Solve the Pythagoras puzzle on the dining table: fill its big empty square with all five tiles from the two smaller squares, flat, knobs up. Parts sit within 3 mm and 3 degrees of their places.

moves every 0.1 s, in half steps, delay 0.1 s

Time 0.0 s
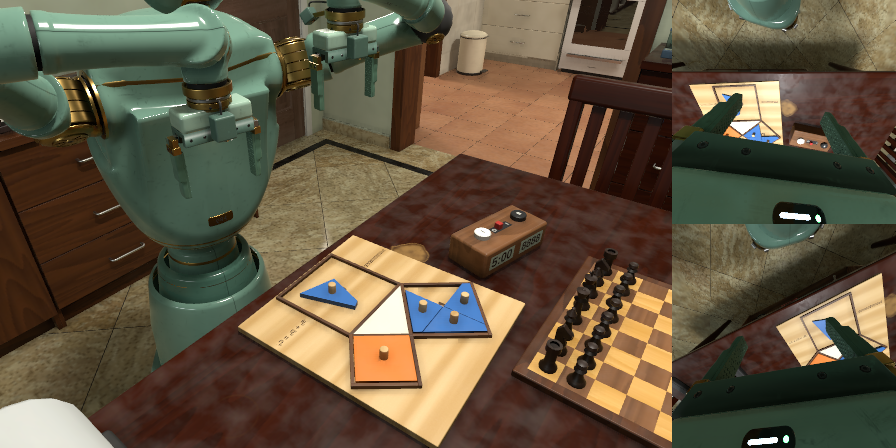C533 R454596421500600501580500560110e389537388 L504581473501600500580499560110e550553522

hold
B502502504
B505508515
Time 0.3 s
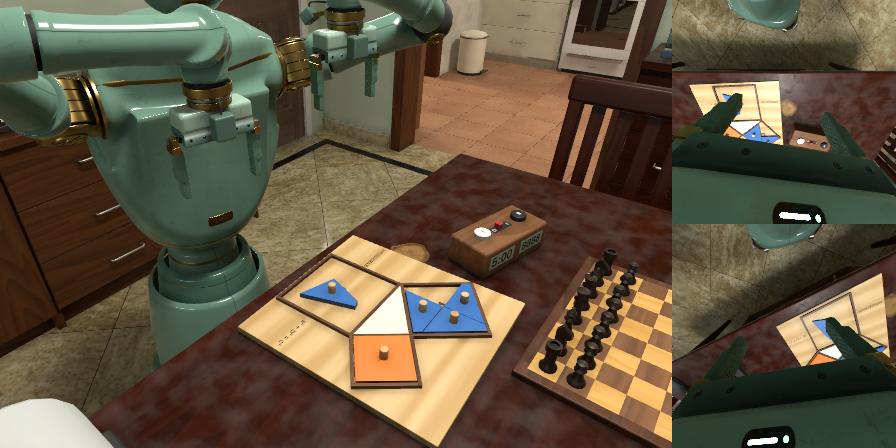C533 R454596421500600501580500560110e390537388 L504581474501600500580499561110e550553523

R502500502 L502500502 B510516528
B514523540
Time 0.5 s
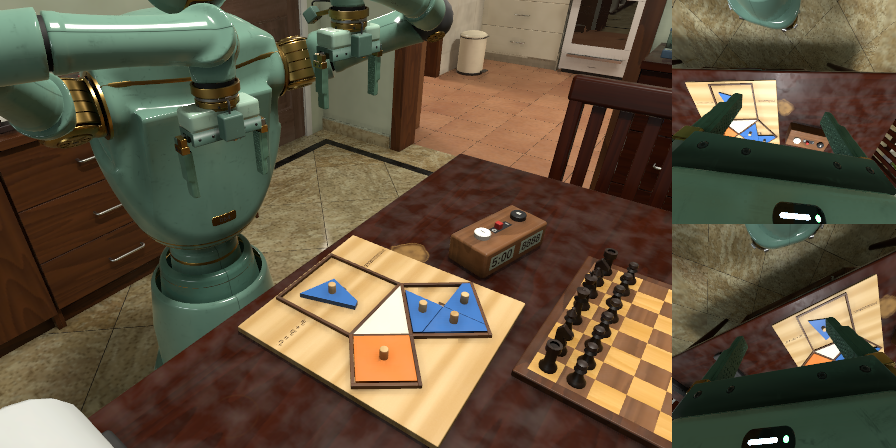C533 R461596423500600501577499563110e399537388 L509581478501600500577499564110e553553529

B517528548
B518530551
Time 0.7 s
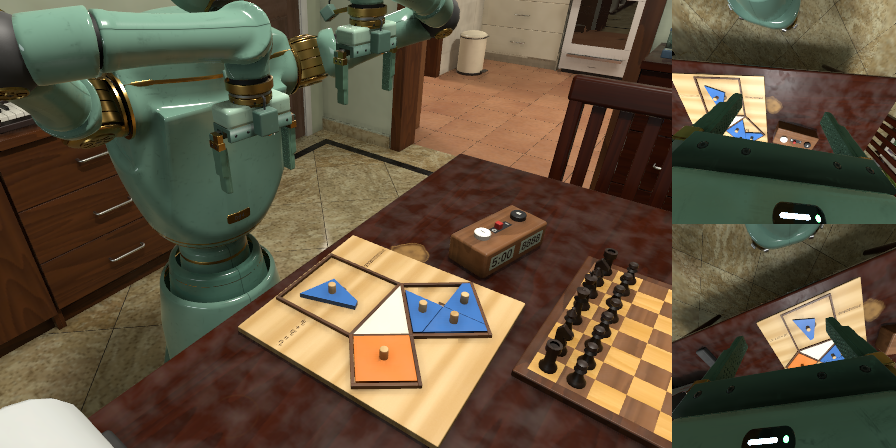C533 R475596428500600501573500569110e415537388 L519581486501600500572499569110e559553540

B517529549
B515526543
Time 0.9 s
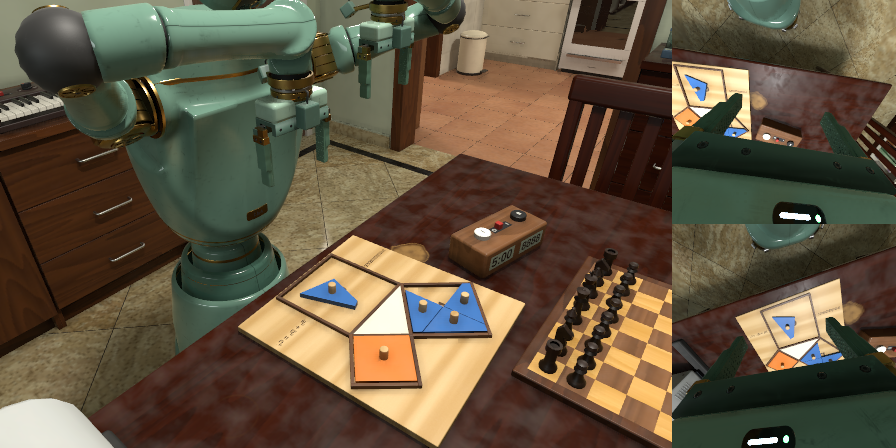C533 R489597434499600501567500574110e432537390 L528581495500600500567499574110e564553552

B512520534
B508512521
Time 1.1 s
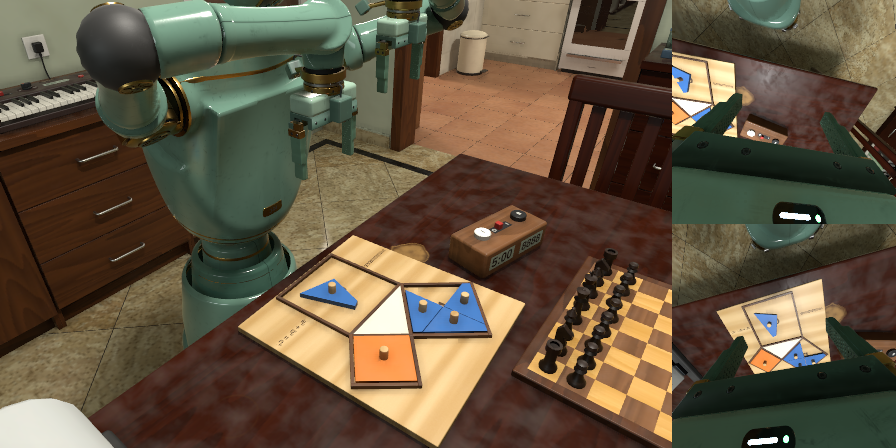C533 R499596439499600500563500577110e444537392 L535581503500600500563500578110e567553560

hold
hold
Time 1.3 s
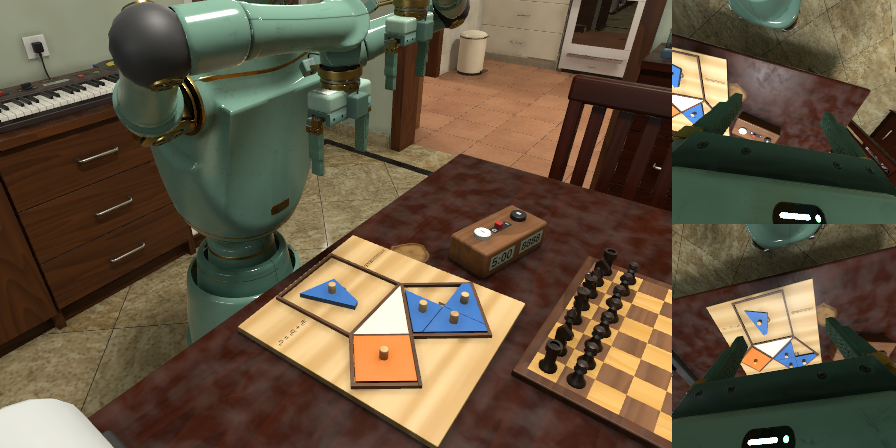C533 R501596440499600501562500578110e447537392 L536581504500600500562500579110e568553563

hold
hold
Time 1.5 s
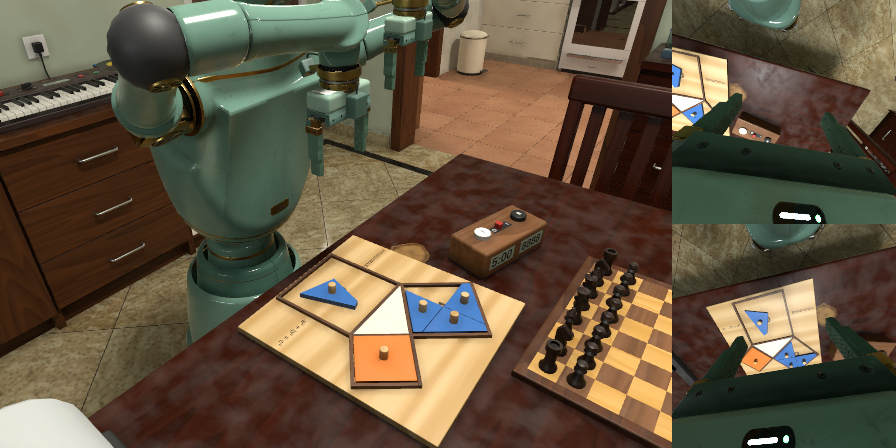C533 R501596440500600501562500578110e447537392 L535581504501600500562499579110e568553563

hold
hold
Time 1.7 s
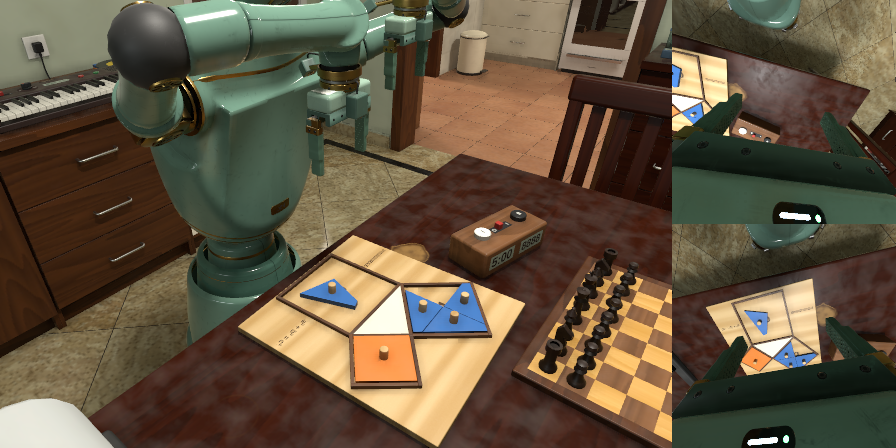C533 R501596441499600501562500578110e447537392 L536581504500600500562499579110e568553563

hold
R500498500
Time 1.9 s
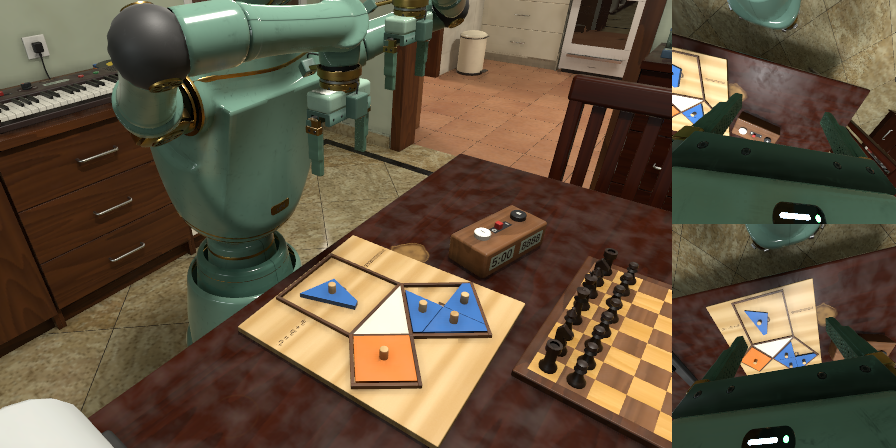C533 R501596440499600501562500578110e447537392 L536581504501600500562499579110e568553563

L500500500
hold
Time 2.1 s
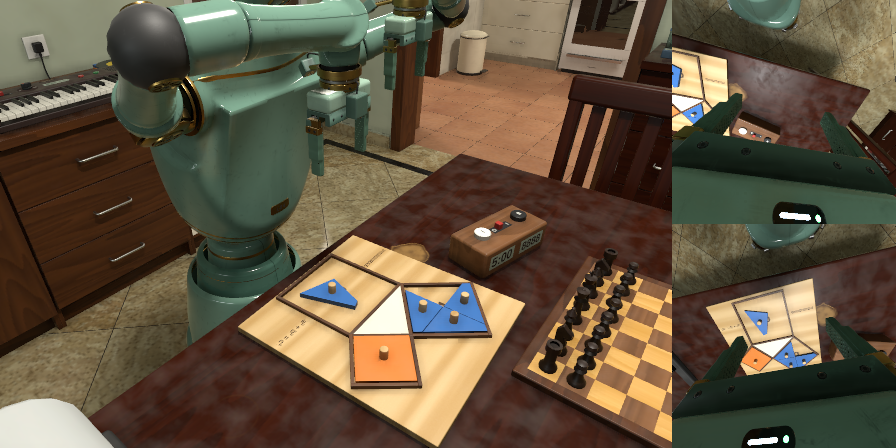C533 R501596440499600501562500578110e447537392 L536581504501600500562499579110e568553563

R498504498500498500460
R497514494500496500460 L498498502
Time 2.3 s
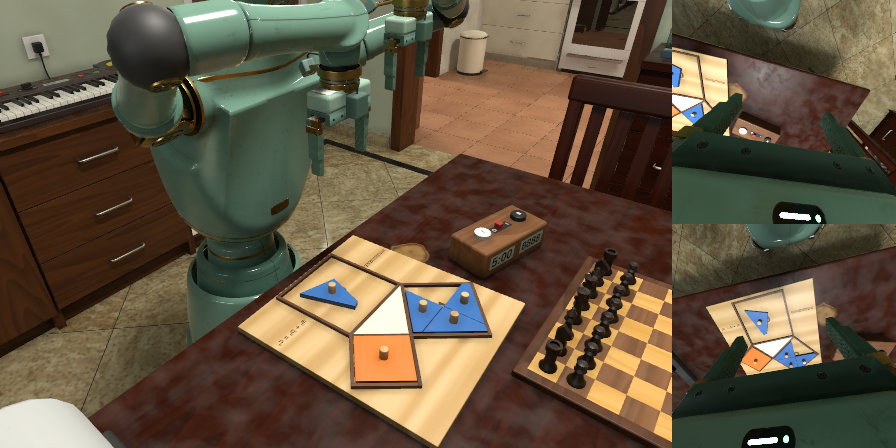C533 R501597440499600501561500579080e447537392 L536581504501600500562499579110e568553563

R496530483500494500460
R494552467500492500475
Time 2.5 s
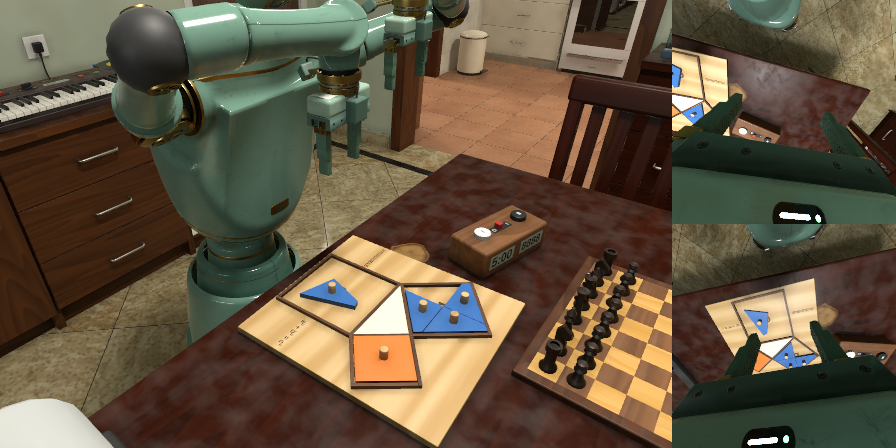C533 R500601438499600501559500580070e447539391 L536581504501600500562499579110e568553563

R491570457500492498500
R488584448498492498500
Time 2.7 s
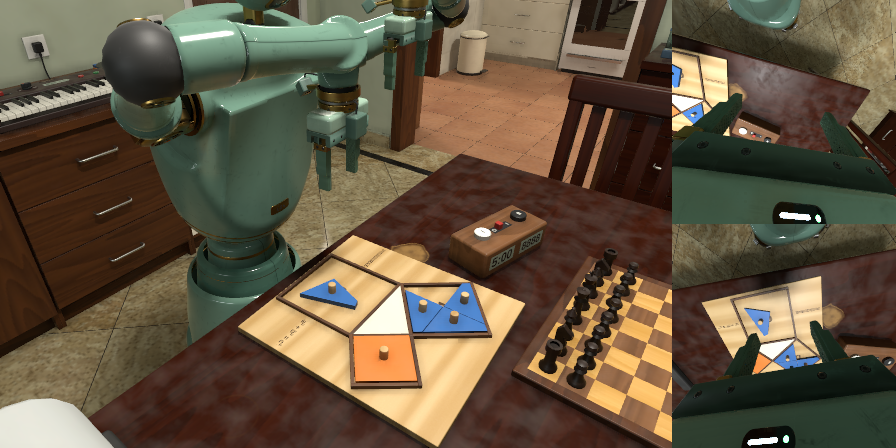C533 R500608434500600501557499582070e445543387 L536581504501600500562499579110e568553563

R488590446498490500500
R488592446500488500500
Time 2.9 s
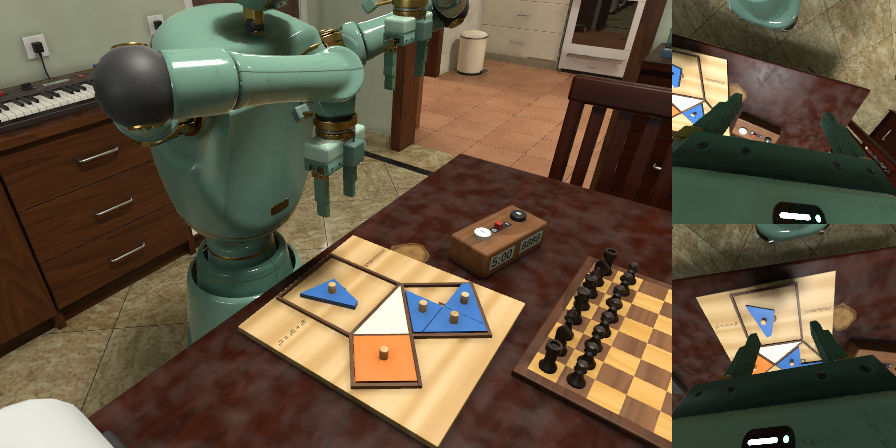C533 R498620426499600501553500585045e442549384 L536581504501600500562499579110e568553563

R490590446500490500500
R490584450498492498500
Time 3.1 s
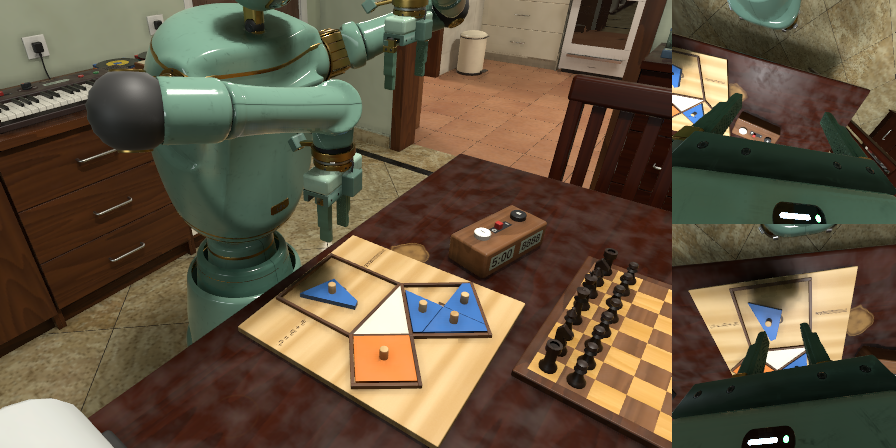C533 R497630420499600501550500586045e440554381 L536581504501600500562499579110e568553563

R491570461498494498500
R495548475498496500500
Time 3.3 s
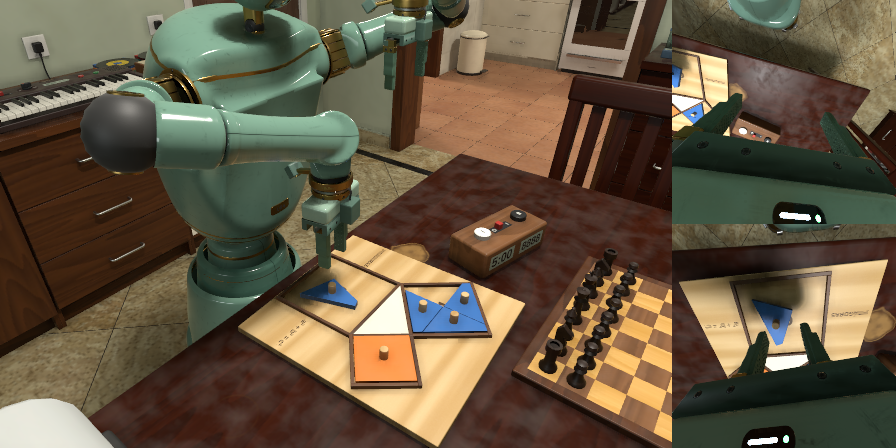C533 R496636417500600501549499587045e438559380 L536581504501600500562499579110e568553563

R498526486
R499510494
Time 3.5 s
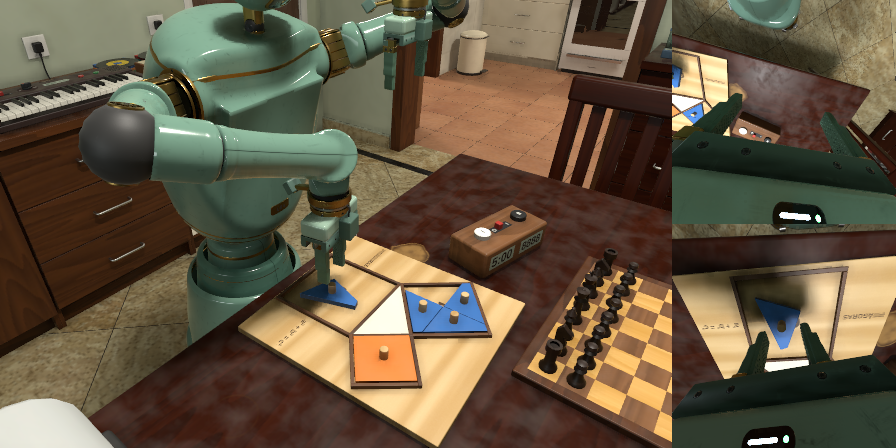C533 R496640416499600500548500588045e438561379 L536581504501600500562499579110e568553563

hold
hold
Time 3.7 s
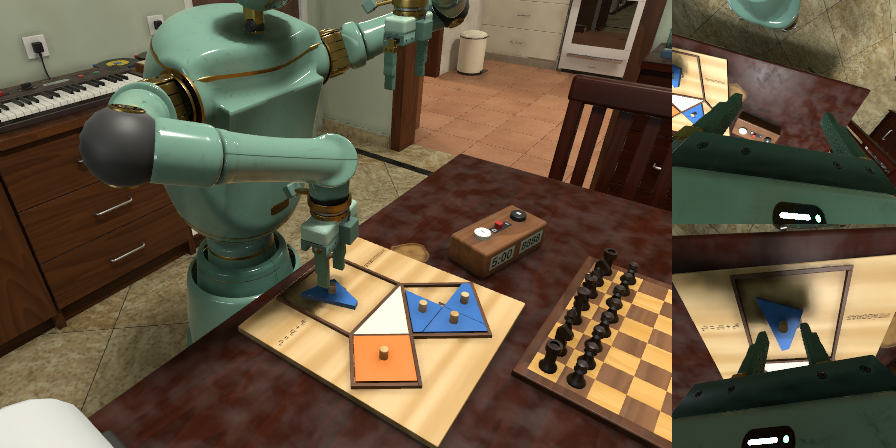C533 R496640415500600500548500588045e438561379 L536581504501600500562499579110e568553563

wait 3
R498498502
hold
R500498502
